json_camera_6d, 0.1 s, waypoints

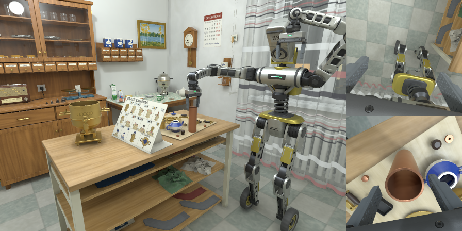R 139 -66 1452, 1 96 27, -86 14 -48, 76. L 624 -317 1103, 1 96 27, -62 -20 76, 110. Base. Camera 524, -1 -96 -27
{"right": {"position": [0.139, -0.066, 1.452], "rotation": [0.504, 0.226, -0.833, -0.863, 0.139, -0.485], "gripper": 0.076}, "left": {"position": [0.624, -0.317, 1.103], "rotation": [-0.784, 0.174, -0.596, -0.621, -0.205, 0.757], "gripper": 0.110}, "base": [0.000, 0.000, 0.000]}

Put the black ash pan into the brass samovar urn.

{"right": {"position": [0.139, -0.100, 1.463], "rotation": [0.514, 0.224, -0.828, -0.858, 0.144, -0.493], "gripper": 0.076}, "left": {"position": [0.625, -0.317, 1.102], "rotation": [-0.784, 0.173, -0.596, -0.621, -0.205, 0.756], "gripper": 0.110}, "base": [0.000, 0.000, 0.000]}
